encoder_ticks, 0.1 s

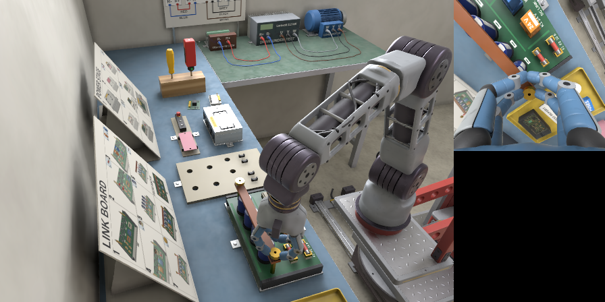R joints -22 17 88 -3 78 -119, 801 189 98, -4 -7 -100, -79 61 -1, 0, tips 18 -7 142, 18 3 140, -18 16 145, -18 -17 146. Torso joints 148. Base. Camera 1037 591 715, -23 -75 -62, -96 29 0
1792,2245,3053,2019,2937,691,0,18,-7,142,18,3,140,-18,16,145,-18,-17,146,148,0,0,2048

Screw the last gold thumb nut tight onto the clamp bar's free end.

1794,2245,3051,2044,2946,1026,0,18,-3,140,18,-3,137,-18,-7,135,-18,7,135,148,0,0,2048
